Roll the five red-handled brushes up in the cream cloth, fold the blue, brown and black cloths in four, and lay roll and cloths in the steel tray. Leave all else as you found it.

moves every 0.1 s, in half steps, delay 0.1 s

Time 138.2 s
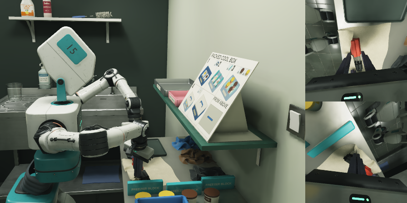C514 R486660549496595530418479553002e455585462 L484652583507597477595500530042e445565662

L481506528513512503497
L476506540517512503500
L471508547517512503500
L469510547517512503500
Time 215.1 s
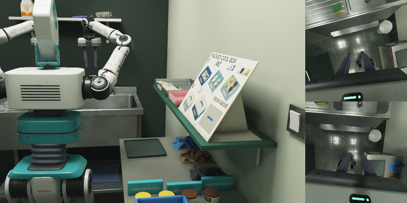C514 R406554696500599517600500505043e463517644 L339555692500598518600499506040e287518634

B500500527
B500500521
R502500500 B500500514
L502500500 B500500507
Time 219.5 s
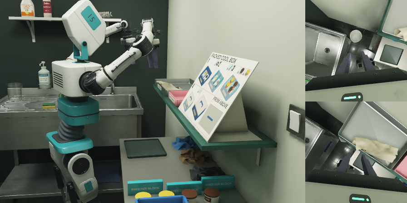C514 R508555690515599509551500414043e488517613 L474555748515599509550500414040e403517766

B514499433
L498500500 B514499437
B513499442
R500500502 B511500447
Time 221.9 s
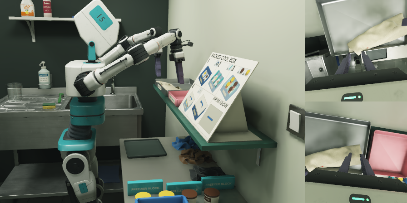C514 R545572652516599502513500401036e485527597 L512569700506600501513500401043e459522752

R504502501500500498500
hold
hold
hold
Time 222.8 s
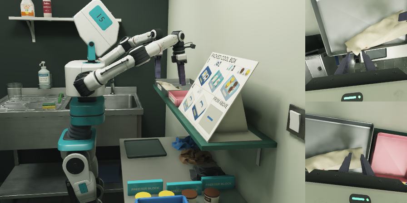C514 R545573656512599506514505401036e486528599 L511572699504600500513500401046e460523753

R497532515 L498524500
R498528498 L500512498e498498500
R497522496 L500508498
R500514500
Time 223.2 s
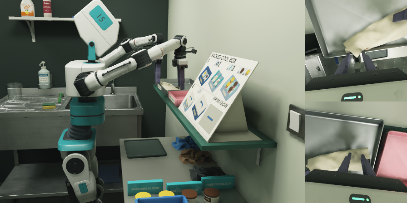C514 R544579659508599510514509401039e488532601 L511577699502600500513500401046e461525754

hold
R500500500500500500497
R500500500500500500492 L500504500500500502492
hold
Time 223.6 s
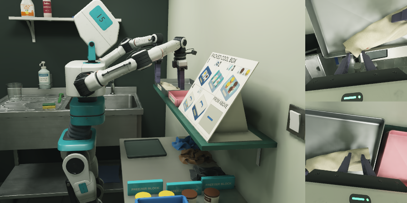C514 R544581659508599510514509401039e489533600 L511577699502600500513500401046e460524754

hold
hold
hold
L500504500500500500500
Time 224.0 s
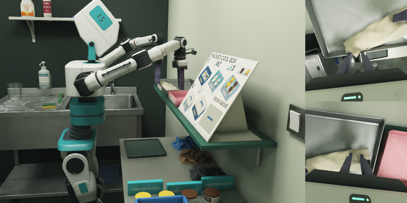C514 R544581659508599510514509401031e489533600 L511577699502600500513500401038e461524753

R500500500500500500494 L500504500500500500492
hold
hold
hold
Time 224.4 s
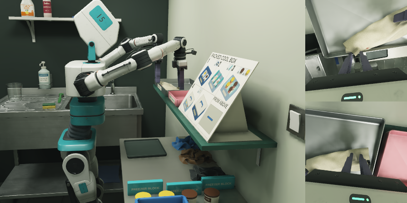C514 R544581659508599510514509401025e489533600 L511577699502600500513500401031e461524753

R500500500500500500494 L500504500500500500492
hold
hold
R502500500
R502500500500500500493 L502504500500500500492
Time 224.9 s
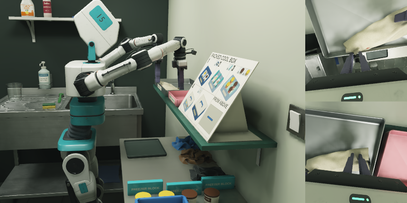C514 R544581659508599510514509401019e489533600 L511577699502600500513500401023e461524754

hold
hold
hold
R500502500500500500496 L502504500500500502493
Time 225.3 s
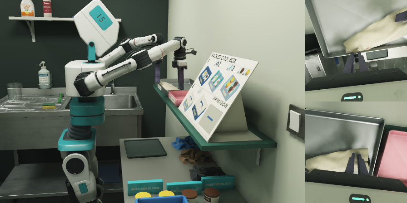C514 R544581659508599510514509401012e489533600 L511577699502600500513500401015e461524754

hold
L502504500500500500500
hold
hold
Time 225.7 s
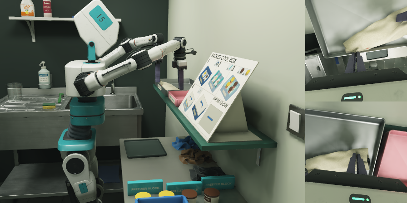C514 R544581659508599510514509401006e489533600 L511577699502600500513500401007e461524753

R502500500500500500495 L502504500500500500495
hold
hold
hold
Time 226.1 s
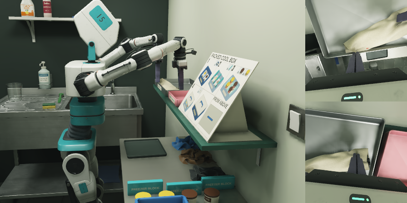C514 R544581659508599510514509401002e489533600 L511577699502600500513500401002e461524753

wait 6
R502502500
hold
hold
hold
R504494501498500498500 L513482503499500496500
R506486501497500496500 L526464509501500494500
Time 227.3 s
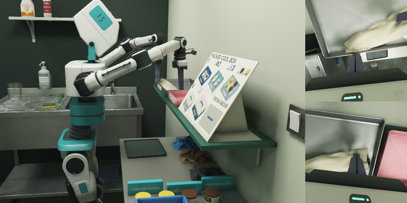C514 R544581659508599510514509401002e489533600 L511577699502600500513500401002e461524753

R506482501497500495500 L532460514502500491500
R507484503 L533468513502500491500
R509490504497502496500 L536478515500500492500
R511494506499502494500 L541488518500500492500
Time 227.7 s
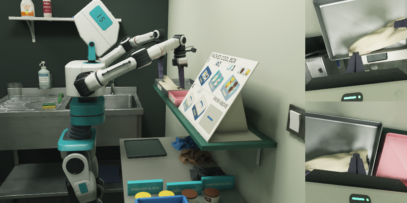C514 R546577660511599508514506401002e488531603 L518569701508600501513500401002e461523750

R514498507498500492500 L543496520500500492500
R516498507498500492500 L543500520502500491500
R520500508500500492500 L543502520502500491500
R522502510500500492500 L545504521500500492500
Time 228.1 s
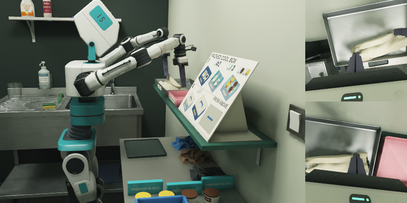C514 R548577661515599507514504401002e488531605 L526568705513599501513500401002e462524749

R523504512498500492500 L545506519500500492500
R523502514498500492500 L543508520502500491500
R523504514498500492500 L541510520502500491500
R521506512498500492500 L541512520501500494500
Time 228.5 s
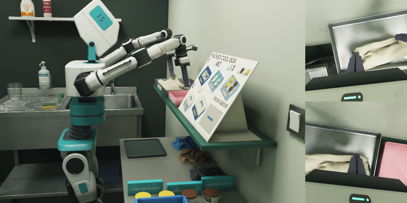C514 R554577664522597506514503401002e488532609 L537570710519598503513500401002e464526748

R523508514498502492500 L539516520501500494500
R526510515499502494500 L537518521500500492500
R524512517499500494500 L537522521500500492500
R522512518498500492500 L537522521500500492500e505508503
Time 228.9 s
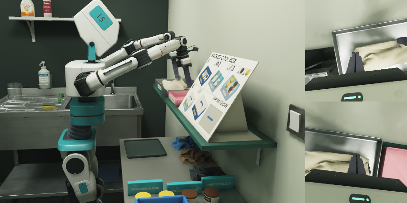C514 R558579666526596505513502401002e488533613 L544573714523597503513500401002e466528748

R523510514498502492500 L535522519503500493500
R523508514499500494500 L534520517503500493500
R524508515501500494500 L537520519500500492500
R524508515 L541518520500498492500
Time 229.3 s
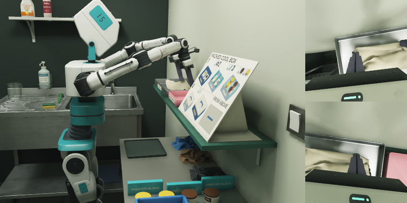C514 R563581670530595504513500401002e488535619 L552578718528596504512500401002e467531747

R526508515499500496500 L539518520501498494500
R523506514499500494500 L538518517501500494500
R519504510501500494500 L530514514503500493500
R514502507501500494500 L520508508503500493500
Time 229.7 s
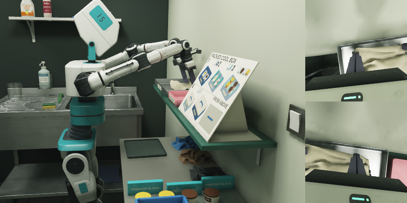C514 R568583673533594504513500401002e487539627 L561582722533594504513500401002e470535746

L511504504501500496500
hold
hold
hold
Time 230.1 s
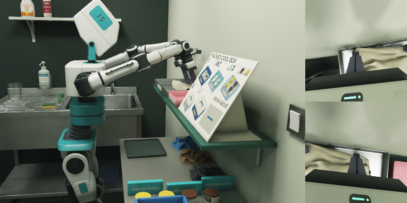C514 R570583674536593505513500401002e487539628 L563583724535593505513500401002e470536746

hold
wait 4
R500500498500500500510 L500500500500500500510
R500500500500500500508 L500500500500500500508
R500500500
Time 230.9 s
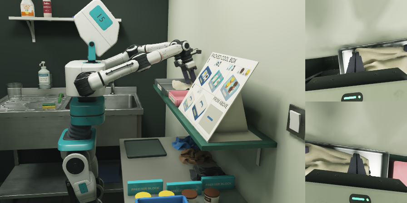C514 R570583674536593505513500401002e487539628 L563583724535593504513500401002e470536746

hold
hold
R500500500500500500497 L500500500
hold
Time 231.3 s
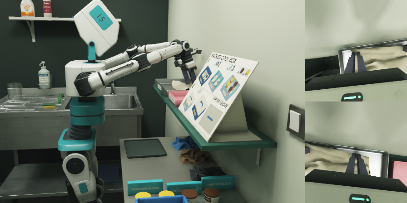C514 R570583674536593505513500401003e487539628 L563583724535593505513500401009e470536746

R500500500500500500506
hold
hold
hold
hold
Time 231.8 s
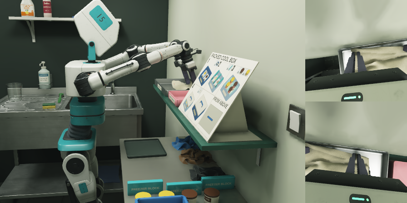C514 R570583674536593505513500401009e487539628 L563583724535593505513500401009e470536746

R500500500500500500509 L500500500500500500508
hold
L502502500
R500502502
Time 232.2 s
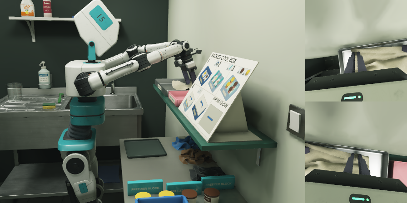C514 R570583674536593505513500401018e487539628 L563583724535593505513500401009e470536746

hold
R500500500
R500498500500500500508 L500500500500500500509
hold
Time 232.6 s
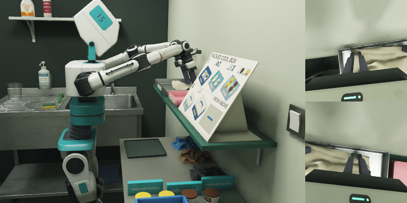C514 R570583674536593505513500401018e487539628 L564583724535593505513500401026e471536746

R500502500
hold
hold
hold
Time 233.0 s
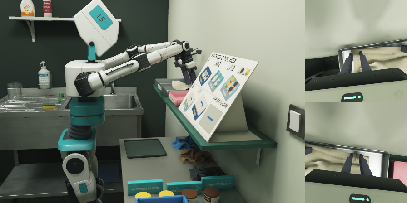C514 R570583674536593505513500401026e487539628 L564583724535593504513500401026e471536746

R498490498500500500504 L498492498500500498503
R495474495499500496500 L495476497
R492460489501500494500 L491460494500500498506
R487454484501500494500 L485450489502500498500
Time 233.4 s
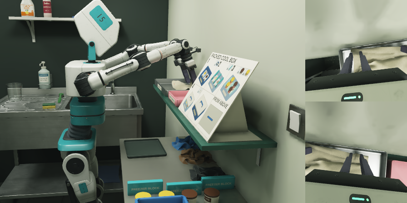C514 R569580674538593505513500401030e487538626 L563580723536593504513500401027e470535746

R481456477502500498505 L481454479500500500500
R475466470501500504500 L479462466499500504503
R472478465500500508504e495474464 L477472460499500506506
R475486466498500511500 L479480457499500506500
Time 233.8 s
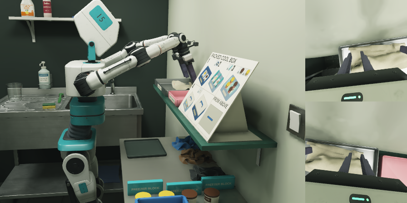C514 R565571668538592505513500401039e487531617 L559571718535594504513500401038e469530743

R481492475 L484488471499500506500
R490498490 L493496487
R498500498500500502500
hold
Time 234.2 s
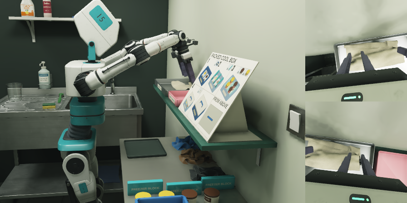C514 R562570664534594504513500401039e486528612 L556568712532595504513500401038e469529738

hold
R500500500
hold
L498502502498492500500
L493508506495480503500
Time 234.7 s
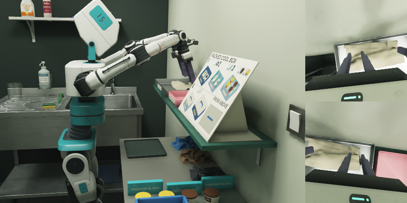C514 R562570664534594505513500401039e486528612 L556569713532595504513500401038e469529738

L487514507491472506497
L485518507491470508500
L486520509491468508500
L486520509491468506500
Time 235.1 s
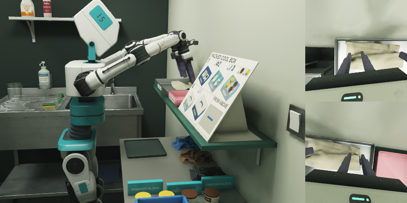C514 R562570664534594505513500401039e486528612 L554571714528596504531495405038e469529739

L485522507489470506497
R500500500 L487522507489470508500
L491522504493476506500
L494524501496488503500
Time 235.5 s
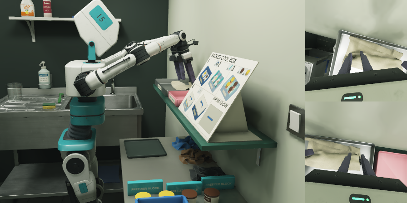C514 R562570664534594505513500401039e486528612 L551576716521598503555490417032e470531742

L496526501
L496528501
L498524500
L500518500
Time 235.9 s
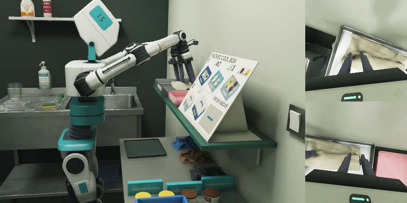C514 R562570664534594505513500401039e486528612 L550581716520598502557490419032e470533745

L500510500
hold
hold
L500500500500500500493
hold
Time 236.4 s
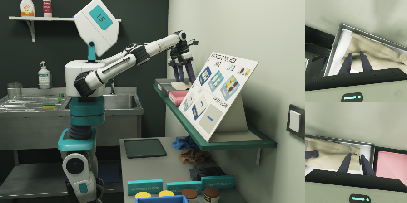C514 R562570664534594505513500401039e486528612 L550584716521598502557490419032e470534746

hold
hold
L500500500500500500494
hold
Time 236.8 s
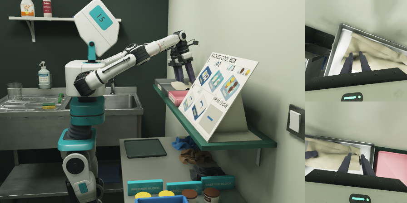C514 R562570664534594505513500401039e486528612 L550584716521598503557490419025e470534746

hold
hold
L500500500500500500493
hold
hold
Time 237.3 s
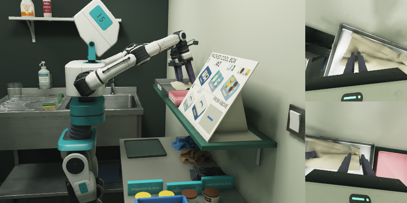C514 R562570664534594505513500401039e486528612 L550584716521598503557490419012e470534746

hold
L500500500500500500496
hold
hold
hold
